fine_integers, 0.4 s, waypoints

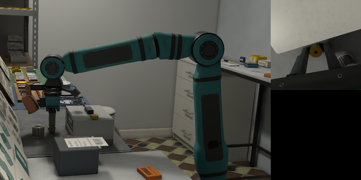R 673 -64 14, 0 0 -100, -2 100 0, 36. Base. Camera 708 1407 465, -22 -95 -20, -98 21 6
67278,-6367,1398,-285,31406,-5,3596,0,0,0

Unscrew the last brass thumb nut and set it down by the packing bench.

67258,-6312,2831,-293,31396,-1,3594,-1,5,1
